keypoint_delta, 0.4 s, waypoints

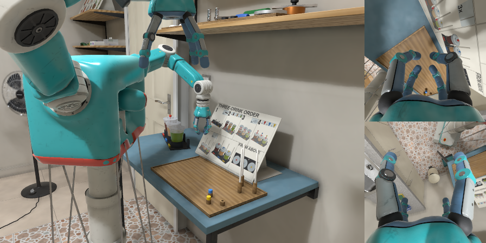R -19 22 531, 0 100 0, 62 0 78, 126, tips 0 -73 123, 72 0 123, 0 72 123, -72 0 123. L 97 390 1292, -1 100 1, 70 0 72, 29, tips 0 21 123, 21 0 123, 0 -21 123, -21 0 123. Base. Camera 549, 0 25 97, 100 0 0

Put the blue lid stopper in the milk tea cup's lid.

R500500500r500500500 L528508353505499499493499498t500500500i500500500m500500500r500500500 B500500500
